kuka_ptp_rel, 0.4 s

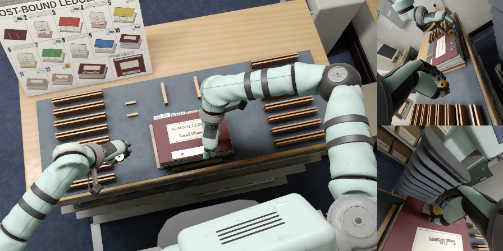R joints 84 36 -96 95 149 -77 -77, 328 -40 99, 0 1 -100, -92 40 0, 31, tips 13 18 105, 20 61 106, 5 61 105. L joints 15 66 -24 129 93 -72 8, 344 215 124, 0 0 -100, -50 87 0, 17, tips 13 -24 104, 20 -52 105, 5 -54 105. Torso joints 376. Base. Camera 57 90 1132, 32 -8 -95, -21 -98 1

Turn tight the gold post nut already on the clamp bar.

R: PTP_REL {A1 3.36, A2 -12.96, A3 -0.92, A4 -7.80, A5 3.94, A6 -29.79, A7 -19.49}
R: GRIP(31.3)
L: PTP_REL {A1 -0.03, A2 -0.31, A3 -0.28, A4 -0.20, A5 -0.36, A6 0.01, A7 -0.07}
L: GRIP(1.8)
SET_torso({t1 2.0})
